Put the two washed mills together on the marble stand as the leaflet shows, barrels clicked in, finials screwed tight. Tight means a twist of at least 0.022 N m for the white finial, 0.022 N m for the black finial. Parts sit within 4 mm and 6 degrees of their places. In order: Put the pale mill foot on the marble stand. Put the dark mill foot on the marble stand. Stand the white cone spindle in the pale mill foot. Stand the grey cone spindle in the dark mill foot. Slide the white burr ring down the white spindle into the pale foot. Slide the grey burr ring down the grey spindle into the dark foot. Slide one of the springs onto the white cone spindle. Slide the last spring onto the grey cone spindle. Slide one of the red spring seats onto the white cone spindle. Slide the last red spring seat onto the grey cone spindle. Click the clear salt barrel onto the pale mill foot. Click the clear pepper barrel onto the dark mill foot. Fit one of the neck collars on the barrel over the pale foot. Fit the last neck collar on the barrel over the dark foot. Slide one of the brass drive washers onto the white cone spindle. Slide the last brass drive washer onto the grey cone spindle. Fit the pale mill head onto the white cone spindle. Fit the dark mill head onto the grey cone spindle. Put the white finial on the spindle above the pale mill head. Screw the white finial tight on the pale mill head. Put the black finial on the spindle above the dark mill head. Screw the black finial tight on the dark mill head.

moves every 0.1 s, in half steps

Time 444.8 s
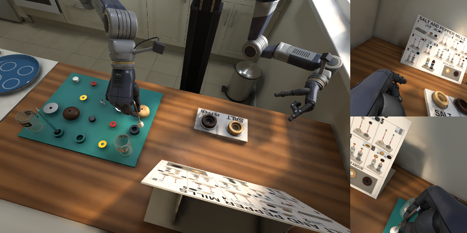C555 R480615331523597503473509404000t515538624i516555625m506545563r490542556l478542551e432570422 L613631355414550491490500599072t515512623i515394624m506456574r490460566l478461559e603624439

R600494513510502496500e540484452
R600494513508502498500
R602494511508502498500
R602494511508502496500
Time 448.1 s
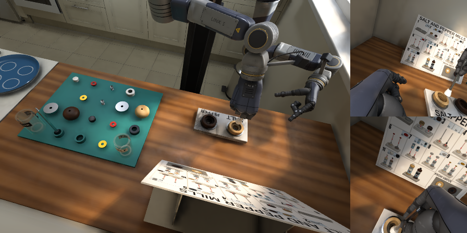C555 R565617334529594521471529409000t515538624i516555625m506545563r490542556l478542551e494563396 L613631355414550491490500599072t515512623i515394624m506456574r490460566l478461559e603624439

hold
R502510502
R504524500
R502532500
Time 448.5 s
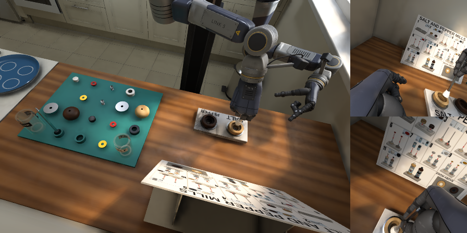C555 R566620334529593521471529409000t515538624i516555625m506545563r490542556l478542551e495565396 L613631355414550491490500599072t515512623i515394624m506456574r490460566l478461559e603624439

R498530500
R498524502
R498518504
hold
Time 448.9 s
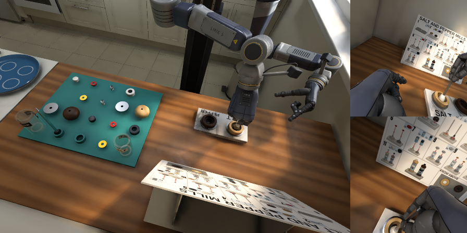C555 R566626334529594521471529409000t515538624i516555625m506545563r490542556l478542551e496567397 L613631355414550491490500599072t515512623i515394624m506456574r490460566l478461559e603624439

hold
R498500504
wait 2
R498498502
hold
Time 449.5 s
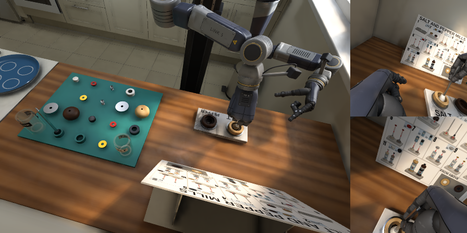C555 R566626334529594521471529409000t515538624i516555625m506545563r490542556l478542551e496567397 L613631355414550491490500599072t515512623i515394624m506456574r490460566l478461559e603624439

R498496496
R496498492
R496498494
R496498502496500502500
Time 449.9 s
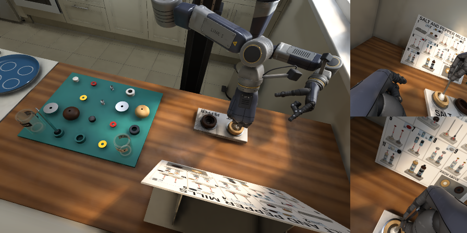C555 R566626332529594521471529409000t515538624i516555625m506545563r490542556l478542551e497567397 L613631355414550491490500599072t515512623i515394624m506456574r490460566l478461559e603624439

R502496518484500506500
R506498534470500510500e472498496
R510500544464500512500
R510502544466500510500
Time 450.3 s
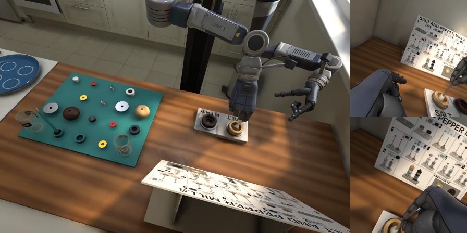C555 R567626338522598500470506405000t515538624i516555625m506545563r490542556l478542551e492567396 L613631355414550491490500599072t515512623i515394624m506456574r490460566l478461559e603624439

R508502528478500506500
hold
hold
hold
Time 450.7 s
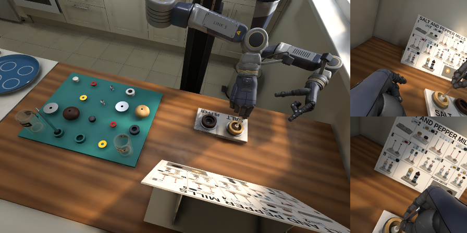C555 R568626340520598493470499405000t515538624i516555625m506545563r490542556l478542551e492568397 L613631355414550491490500599072t515512623i515394624m506456574r490460566l478461559e603624439

Rt502507498i501493498r500501500
Rt500502499i500498499
Rt500499500i500501500r500499500
Rt500498500i500502500r500499500
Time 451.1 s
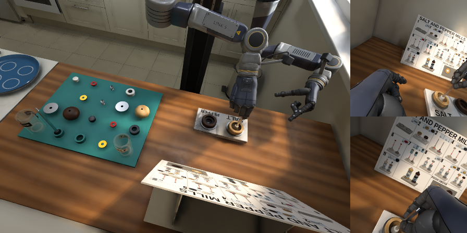C555 R568626340520598493470500405000t515537624i516556625m506545563r490542556l478542551e492568397 L613631355414550491490500599072t515512623i515394624m506456574r490460566l478461559e603624439

Rt500497500i500503500
Rt500496500i499504500
R498498504t500493500i499508500m500498503r500500503l500499503
Rm500499504r500499504
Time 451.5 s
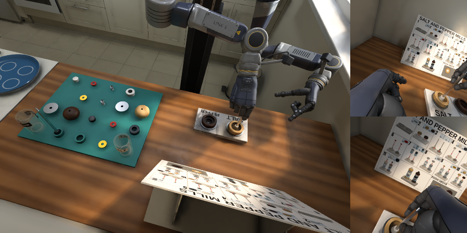C555 R568626340520598493470500405007t515531624i516562625m507544565r490541558l478541552e492568397 L613631355414550491490500599072t515512623i515394624m506456574r490460566l478461559e603624439

Rm500499508r500499507l501498506
Rl501499503
Rm500500503r500500504
Rm500500502l500500502
Rm500500502r500500502
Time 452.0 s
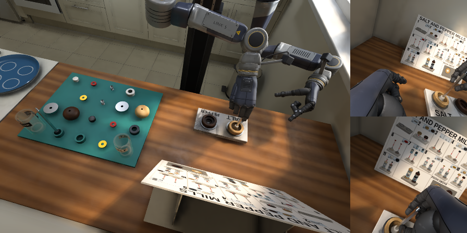C555 R568626340520598493470500405010t515529624i515565625m507543571r490540564l479540556e492568397 L613631355414550491490500599072t515512623i515394624m506456574r490460566l478461559e603624439

hold
Rm500501502l500500502
R496496502
R488480502
R476464502l501500500
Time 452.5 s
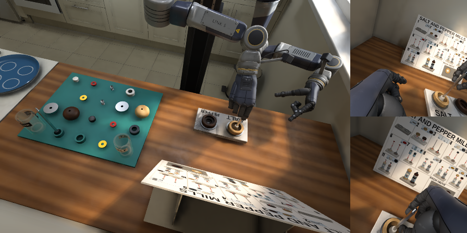C555 R566623340520598493470500405010t515529624i515565625m507544574r490540566l478539560e490567396 L613631355414550491490500599072t515512623i515394624m506456574r490460566l478461559e603624439

R450460500
R422464497e428484499
R404474497e412486505
R396484499e408492513
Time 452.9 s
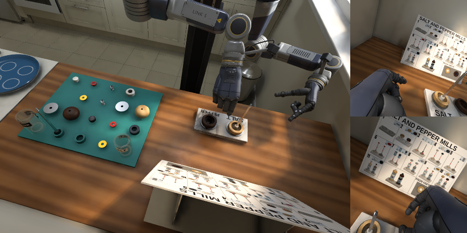C555 R549617339520598493470499405010t515529624i515565625m507544574r490540566l479539559e476564396 L613631355414550491490500599072t515512623i515394624m506456574r490460566l478461559e603624439

R394488497
R394488497
R394490497e416498533
R394488497e418490537
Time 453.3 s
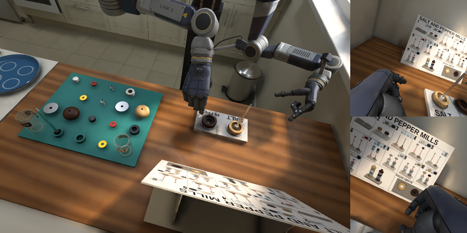C555 R529615338520598493470499405010t515529624i515565625m507544574r490540566l479539559e456564403 L613631355414550491490500599072t515512623i515394624m506456574r490460566l478461559e603624439

R394488497502498500500
R392490497
R392488497500498500500e434496550
R394488497e438492552
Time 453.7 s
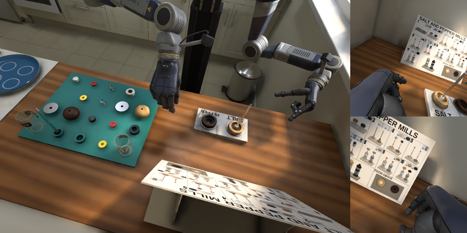C555 R503612336520598494471500404010t515529624i515565625m507544574r490540566l479539559e439563413 L613631355414550491490500599072t515512623i515394624m506456574r490460566l478461559e603624439

R394488497e446496552
R396488497500498500500e452498552
R394488497e458494550
R394490497e462496550
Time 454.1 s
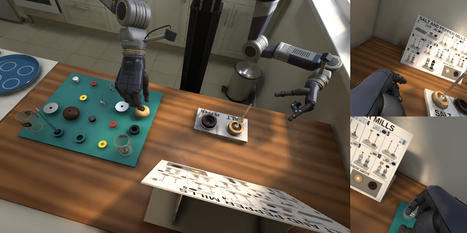C555 R480610335520598494472500404010t515529624i515565625m507544574r490540566l479539559e428562424 L613631355414550491490500599072t515512623i515394624m506456574r490460566l478461559e603624439

R394490497e468496546
R396488497500498500500e474496540
R394488495e480498534
R394488495e484500530
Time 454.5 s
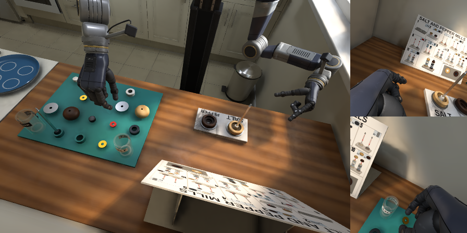C555 R456608334521598494473500404010t515529624i515565625m507544574r490540566l479539559e421561434 L613631355414550491490500599072t515512623i515394624m506456574r490460566l478461559e603624439

R396488497500498500500e488500524
R396488497e492502518
R396490497e494500514
R396490497
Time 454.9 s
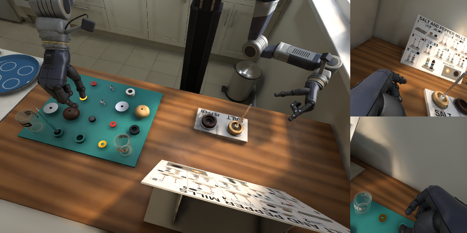C555 R433606333521598495474500403010t515529624i515565625m507544574r490540566l479539559e419561439 L612631355414550491490500599072t515512623i515394624m506456574r490460566l478461559e603624439

R394488497500498502500
R396490497
R400496497
R410504497e512494472
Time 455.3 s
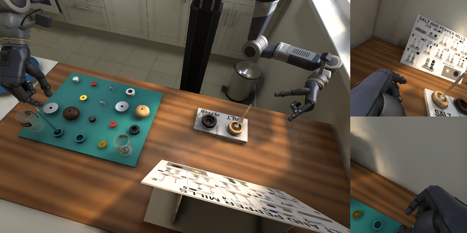C555 R413604331521598495475501403010t515529624i515565625m507544574r490540566l479539559e420562436 L612631355414550491490500599072t515512623i515394624m506456574r490460566l478461559e603624439

R432518498
R458528500
R482522502
R494506502
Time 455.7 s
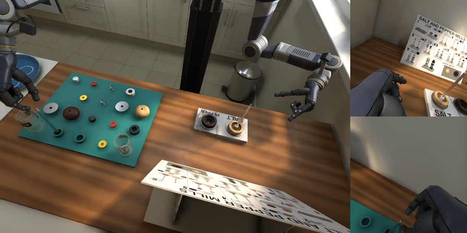C555 R403609331521598495475500403010t515529624i515565625m507544574r490540566l479539559e422563433 L612631355414550491490500599072t515512623i515394624m506456574r490460566l478461559e603624439

hold
hold
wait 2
R504498502
R504496502
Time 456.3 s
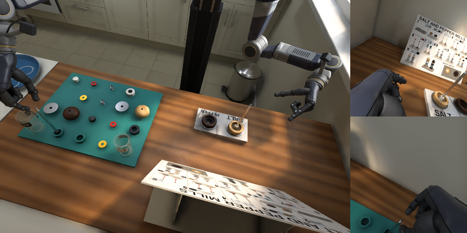C555 R402609331520598495475500403010t515529624i515565625m507544574r490540566l479539559e422563433 L612631355414550491490500599072t515512623i515394624m506456574r490460566l478461559e603624439

hold
R502498502
hold
hold
R504514500
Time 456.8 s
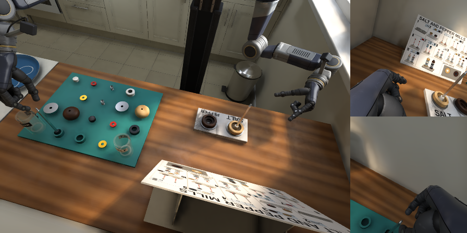C555 R403609331520598495475500403010t515529624i515565625m507544574r490540566l479539559e422563433 L612631355414550491490500599072t515512623i515394624m506456574r490460566l478461559e603624439

R508532498
R506546498
R504552500
R502552502
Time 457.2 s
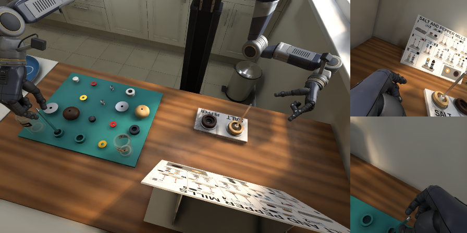C555 R404618330520598495475501403010t515529624i515565625m507544574r490540566l479539559e424568432 L612631355414550491490500599072t515512623i515394624m506456574r490460566l478461559e603624439

R500550502
R500544504
R502534502
R502518502
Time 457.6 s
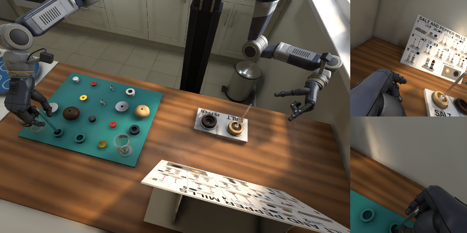C555 R404629330520598495475500403010t515529624i515565625m507544574r490540566l479539559e426572431 L612631355414550491490500599072t515512623i515394624m506456574r490460566l478461559e603624439

hold
hold
Rt500503500i500497500
Rt500504500i500496500
Ri500496500
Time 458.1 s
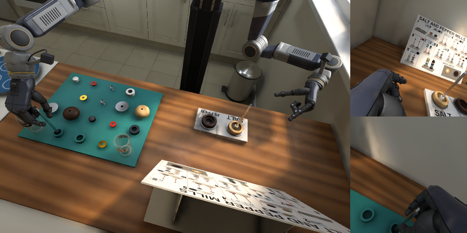C555 R404629330520598495475500403006t515532624i515562625m507544574r490540566l479539559e426573430 L612631355414550491490500599072t515512623i515394624m506456574r490460566l478461559e603624439

Rt499503500i500496500
Rt500503500i501496500
Rt500503500i501495500
Rt500503500i500495500
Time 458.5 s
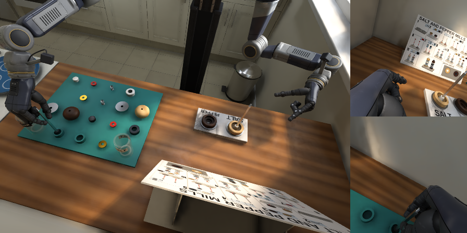C555 R404629330520598495475500403000t515535624i516557625m507544574r490540566l479539559e426573430 L612631355414550491490500599072t515512623i515394624m506456574r490460566l478461559e603624439

Rt500503500i500495500
Rt500504500i501495500
Rt500501500i500498499
Rt500505498i501494497m500500499r500500499l500500499
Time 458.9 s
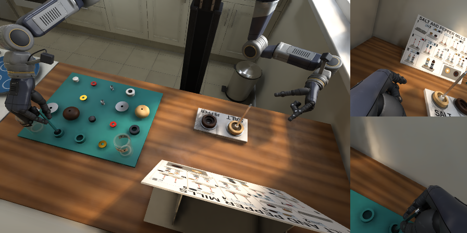C555 R404629330520598495475500403000t515536625i516554626m507544574r490540566l479539559e426573430 L612631355414550491490500599072t515512623i515394624m506456574r490460566l478461559e603624439

Rt501510497i502491496m500500497r500500497l500500497
Rt501511496i502490496
Rm500500497r500500497l501500497
Ri501489496m500500497r500500497
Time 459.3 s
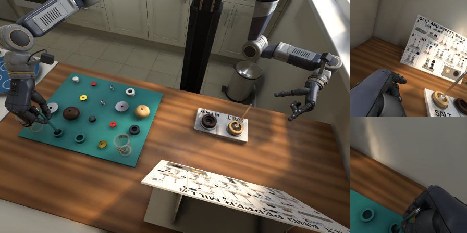C555 R404629330520598495475500403000t515538624i517554625m507544570r490540562l479540556e426573430 L612631355414550491490500599072t515512623i515394624m506456574r490460566l478461559e603624439

Rm500500497l501501498
Rt502510497m500500497r500500497l500500498
R504494502
R506480504i502490496m500500497r500501497l500500498e492484504
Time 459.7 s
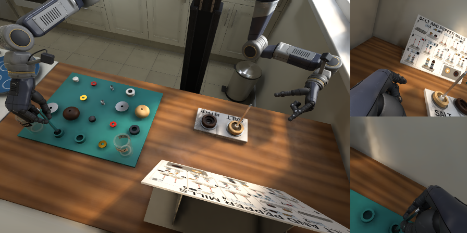C555 R404628330520598495475500403000t515537624i516553625m507544567r490540559l479540554e426573431 L612631355414550491490500599072t515512623i515394624m506456574r490460566l478461559e603624439

R510462504
R530450506m500500497r500501498l500501498
R552450512
R576462517
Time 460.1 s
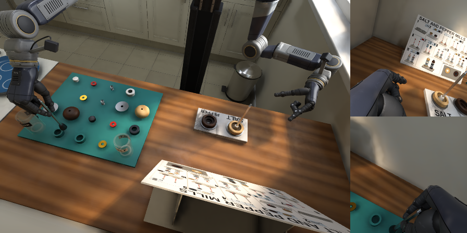C555 R412619331520598495475500403000t515537624i517553625m507544564r490541557l478541551e422569436 L612631355414550491490500599072t515512623i515394624m506456574r490460566l478461559e603624439

R592474519m500501499r499501499l500501499
R600486517502500498500e490492518
R602492517506500498500e494484506
R602494517508502496500e500488494
